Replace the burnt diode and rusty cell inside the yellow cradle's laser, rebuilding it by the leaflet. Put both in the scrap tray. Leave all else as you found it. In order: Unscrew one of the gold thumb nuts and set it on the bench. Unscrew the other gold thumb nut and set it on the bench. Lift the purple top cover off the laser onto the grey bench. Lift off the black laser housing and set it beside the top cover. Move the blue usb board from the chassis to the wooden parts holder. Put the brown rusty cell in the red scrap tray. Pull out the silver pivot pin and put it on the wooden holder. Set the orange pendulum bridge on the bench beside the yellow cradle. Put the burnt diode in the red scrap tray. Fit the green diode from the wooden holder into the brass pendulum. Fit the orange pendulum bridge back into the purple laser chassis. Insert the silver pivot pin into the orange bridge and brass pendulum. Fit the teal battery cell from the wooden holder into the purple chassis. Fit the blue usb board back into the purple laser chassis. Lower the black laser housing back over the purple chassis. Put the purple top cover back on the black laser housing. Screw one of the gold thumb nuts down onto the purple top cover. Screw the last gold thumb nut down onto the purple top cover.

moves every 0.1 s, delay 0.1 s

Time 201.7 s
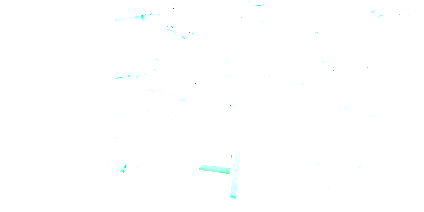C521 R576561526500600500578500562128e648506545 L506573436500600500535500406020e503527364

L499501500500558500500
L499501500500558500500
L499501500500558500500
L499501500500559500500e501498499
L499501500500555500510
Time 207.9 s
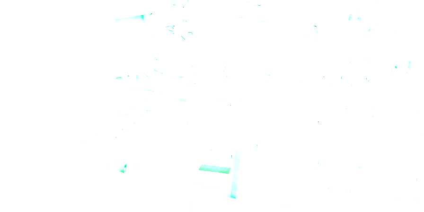C521 R576561526500600500578500562128e648506546 L506574436500600500469500405020e503527364

L499500500500559500500
L499500500500554500510
L500500500500533500508
L500500500500512501500
hold
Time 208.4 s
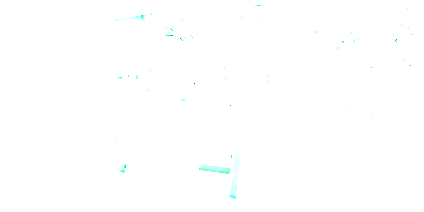C521 R576561526500600500578500562128e648506546 L506574436500600500408500461021e502528364

hold
hold
L500500500500495499500
L500500500500475499500
L500501500500453500500
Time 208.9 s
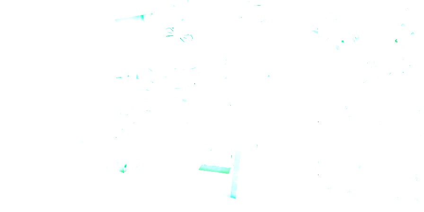C521 R576561526500600500578500562128e648506546 L506574436500600500411500454028e502528364

L500501500500444501500e502497497
L500500500500442500500
L500499500500441500500
L500500500500441500500
L500500500500442500500
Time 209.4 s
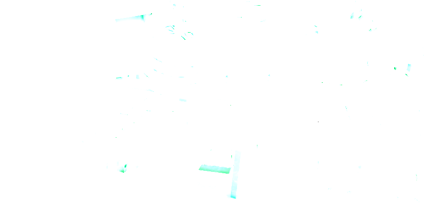C521 R576561526500600500578500562128e648506546 L506574436500600500498500400028e503527364

L500500500500442500500
L500500500500442500500
L500500500500442500500
L500500500500441500500
L500500500500441500500
